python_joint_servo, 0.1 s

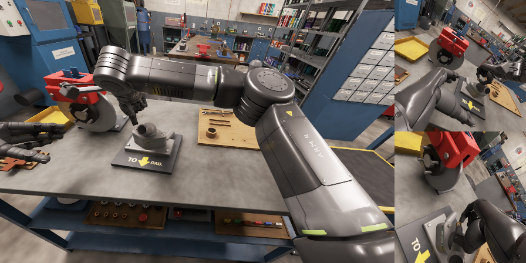R joints 120 16 -95 80 70 -85 63, 633 -47 134, -1 -16 -99, 100 -3 -1, 2, tips 18 33 107, 19 57 107, 6 44 64, -10 42 57, -21 41 53. L joints 52 33 -5 114 76 -78 67, 533 136 183, -4 -93 -37, -100 1 9, 96, tips 15 12 123, 21 -106 124, 4 -106 125, -13 -107 122, -28 -104 102. Torso joints 148. Base. Head -26 28. Camera 189 -38 435, 68 -39 -63, -42 -90 10
right.servo_j([2.102, 0.272, -1.662, 1.397, 1.224, -1.476, 1.107])
right.gripper.move(0.002)
right.move_thumb(0.018, 0.033, 0.107)
right.move_index(0.019, 0.057, 0.107)
right.move_middle(0.006, 0.044, 0.064)
right.move_ring(-0.010, 0.042, 0.057)
right.move_little(-0.021, 0.041, 0.053)
left.servo_j([0.909, 0.570, -0.080, 1.996, 1.322, -1.358, 1.172])
left.gripper.move(0.096)
left.move_thumb(0.015, 0.012, 0.123)
left.move_index(0.021, -0.106, 0.124)
left.move_middle(0.004, -0.106, 0.125)
left.move_ring(-0.013, -0.107, 0.122)
left.move_little(-0.028, -0.104, 0.102)
torso.move(0.148)
base.move(0.000, 0.000, 0.000)
head.move(-0.449, 0.480)

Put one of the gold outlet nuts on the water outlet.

right.servo_j([2.053, 0.272, -1.680, 1.420, 1.177, -1.447, 1.151])
right.gripper.move(0.001)
right.move_thumb(0.018, 0.037, 0.105)
right.move_index(0.019, 0.054, 0.105)
right.move_middle(0.006, 0.044, 0.065)
right.move_little(-0.021, 0.040, 0.053)
left.servo_j([0.909, 0.570, -0.079, 1.997, 1.323, -1.358, 1.172])
